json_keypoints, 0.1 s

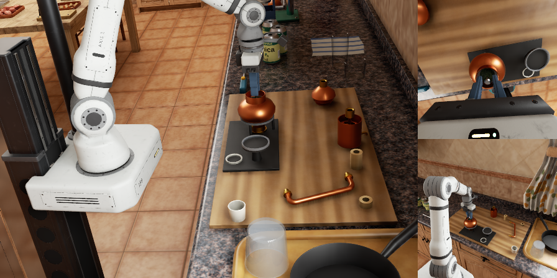R 471 193 153, 0 -1 -100, 0 -100 1, 23. Camera 683 -1153 784, -23 84 -50, 97 20 -11
{"arm": {"points": [471.3, 194.2, 273.4, 471.5, 214.4, 153.2, 471.5, 171.7, 153.6]}}

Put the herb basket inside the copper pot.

{"arm": {"points": [471.4, 194.2, 277.9, 471.5, 214.4, 157.7, 471.6, 171.8, 158.1]}}
